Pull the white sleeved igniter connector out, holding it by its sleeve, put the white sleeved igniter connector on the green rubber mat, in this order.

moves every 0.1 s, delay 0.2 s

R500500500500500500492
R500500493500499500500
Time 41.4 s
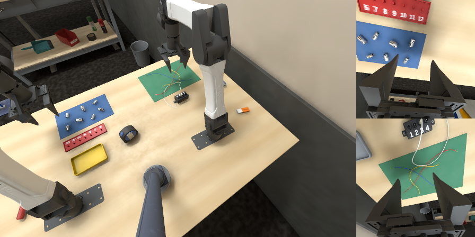C561 R498624390501600497411499454075 L367625322502600499411501454075

R499500481500498500484
R501502466501497500500
R503505454502496501488
R506512451502495501500
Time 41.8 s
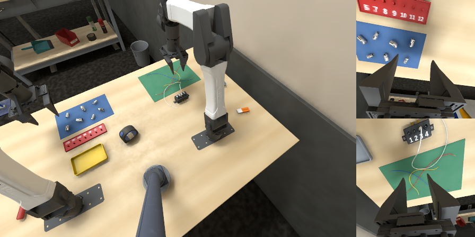C561 R498624383501600497412499452051 L367625322502600499411501454075

R509519456502495501494
R508524468501496500500
R507525480501497500497
R504521490
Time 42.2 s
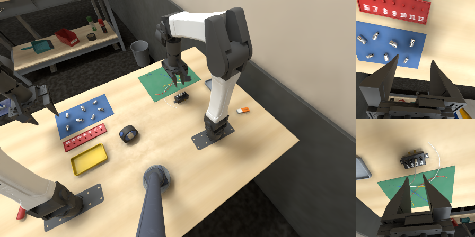C561 R500630368500600499415499447033 L367625322502600499411501454075

R502515495501499500500
R500508498501499500500
R500503499
hold
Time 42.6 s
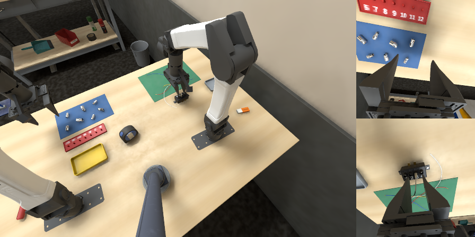C561 R502637364500600499417500445030 L367625322502600499411501454075

hold
R500503500500499500490
R500507500500499501484
R499507499
R500506499
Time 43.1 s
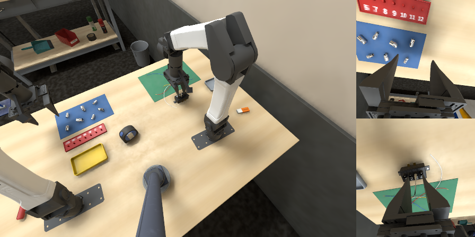C561 R502638364500600499417499445021 L367625322502600499411501454075

hold
hold
hold
R500502500500500500486
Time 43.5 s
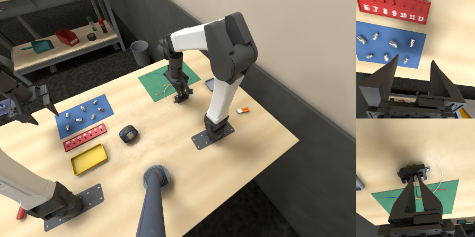C561 R502640364499600499417499444014 L367625322502600499411501454075

hold
R500502499
hold
R501500499
R501497499
R500493499
R500489500
R500483501500500500500
R499478500
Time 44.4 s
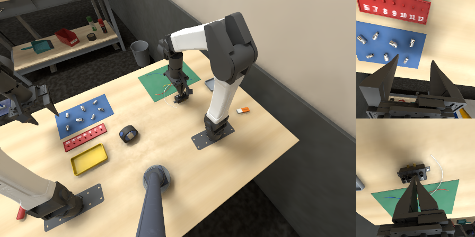C561 R502640363500600499417499444004 L367625322502600499411501454075

R500475501
R501481499
R501488497
hold
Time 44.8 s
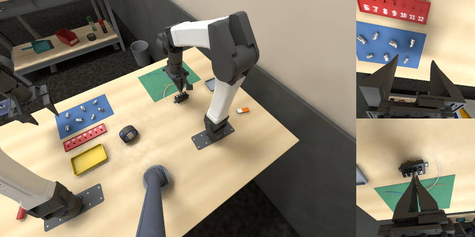C561 R501633364499600500417499444004 L367625322502600499411501454075

hold
hold
R490498507502502498500
R480498514504505495500
R469500523506508492500
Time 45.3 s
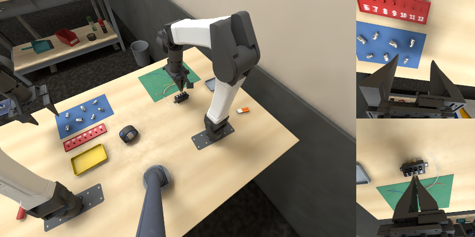C561 R502631364500600499417499444004 L367625322502600499411501454075

R464503527507510489500
R460506530507511488500
R460510531507511488500
R460514530508512488500
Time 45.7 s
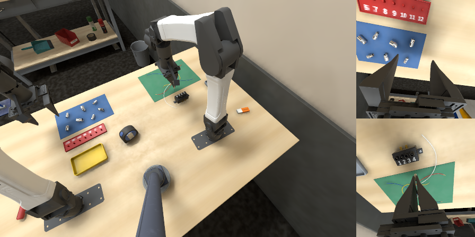C561 R491631372510599506412511453004 L367625322502600499411501454075

R462518528508511488500
R468523523507510489500
R477525516505508490500
R487522508503506492500
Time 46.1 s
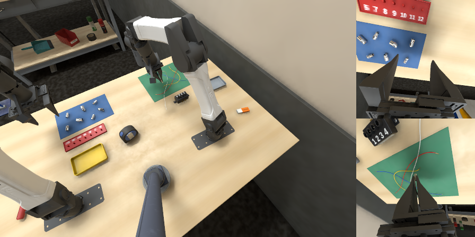C561 R474637386528595515409531471004 L367625322502600499411501454075

R493518504503504495500
R498512501502503497500
R499508501501502498500
hold
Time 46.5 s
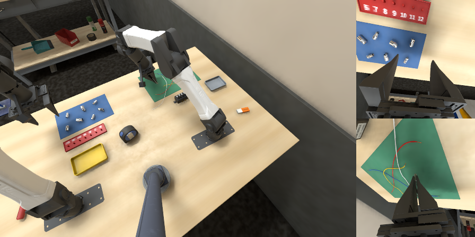C561 R469644389537591516411540479004 L367625322502600499411501454075

R499503500
hold
hold
R500502500500500499514
hold
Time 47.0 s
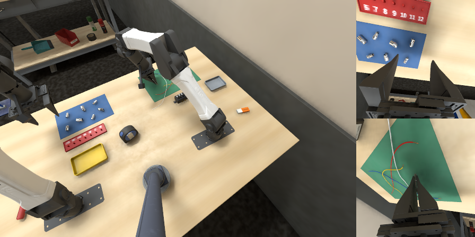C561 R469645389538591517411541481004 L367625322502600499411501454075

hold
hold
R498498498502500500516
R495492497504500501500
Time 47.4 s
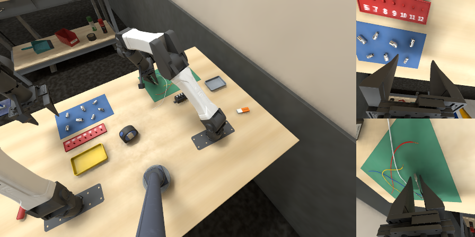C561 R469646389539591517411541481018 L367625322502600499411501454075

R492482495508500502521
R488470495512500503500
R486461493515500504500
R487458491517500505500
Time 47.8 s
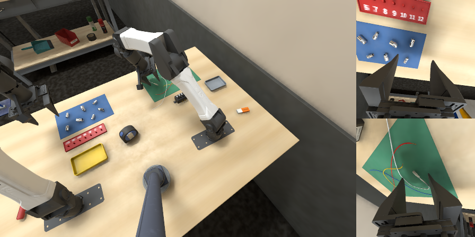C561 R467642388538590522411542484055 L367625322502600499411501454075

R491462491515500504500
R496471491511500503500
R500482494507501502500
R501490496
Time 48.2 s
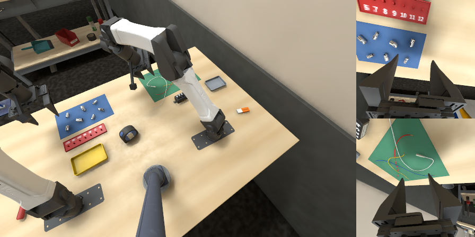C561 R462628385533586540408539491055 L367625322502600499411501454075

R501495498501500500500
hold
hold
hold
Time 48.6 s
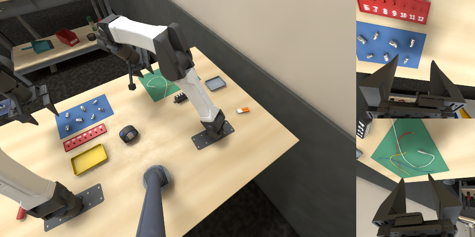C561 R462625383532584543408539493055 L367625322502600499411501454075

hold
hold
hold
hold
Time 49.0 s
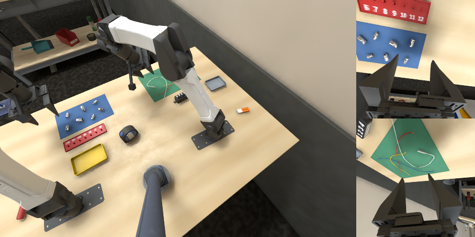C561 R462625384532584543408539494055 L367625322502600499411501454075

hold
hold
hold
hold
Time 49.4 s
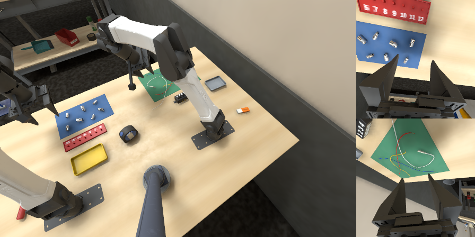C561 R462625384532584543408539494055 L367625322502600499411501454075

hold
hold
hold
hold
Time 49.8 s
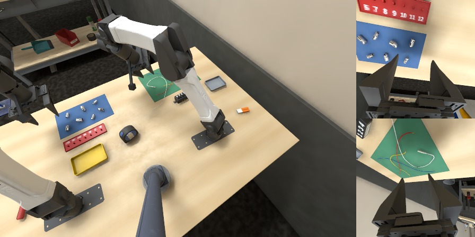C561 R462625384532584543408539494055 L367625322502600499411501454075

done
